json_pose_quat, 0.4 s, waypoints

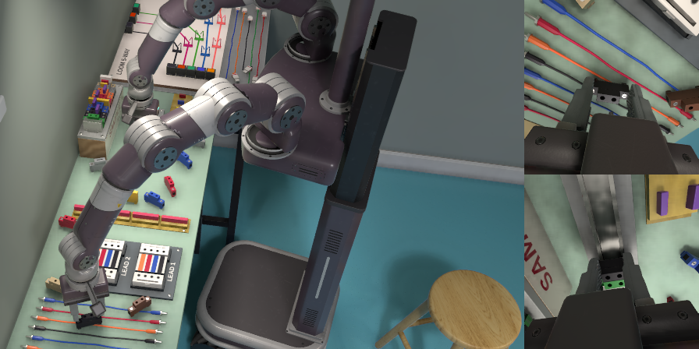R 455 17 54, 0 1 -100, -98 -22 0, 29. L 338 585 48, 0 0 -100, -81 -58 0, 45. Base. Camera -127 1297 1378, 12 -69 -72, -95 -28 11
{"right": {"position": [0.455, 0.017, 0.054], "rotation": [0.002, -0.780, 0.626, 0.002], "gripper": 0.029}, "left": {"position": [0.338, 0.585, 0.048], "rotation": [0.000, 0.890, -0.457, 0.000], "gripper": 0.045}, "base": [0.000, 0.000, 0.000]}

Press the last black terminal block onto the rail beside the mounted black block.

{"right": {"position": [0.456, 0.017, 0.058], "rotation": [-0.001, -0.782, 0.623, -0.001], "gripper": 0.000}, "left": {"position": [0.342, 0.586, 0.044], "rotation": [-0.001, 0.889, -0.459, -0.001], "gripper": 0.000}}
